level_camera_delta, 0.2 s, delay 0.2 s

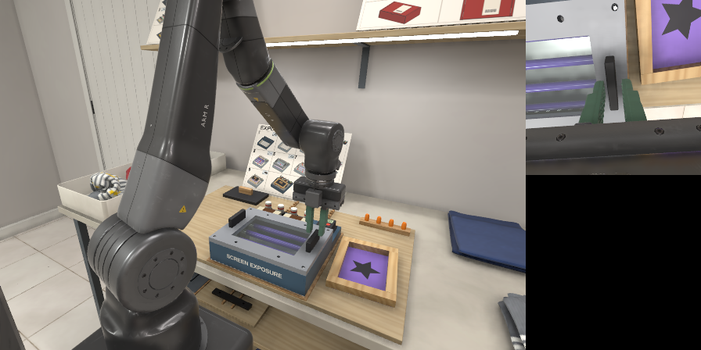R 130 357 596, 0 100 0, 87 0 -50, 20. Base. Camera 1286, 0 34 94, 100 0 0

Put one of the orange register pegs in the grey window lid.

R563489543500500500504 B500500500
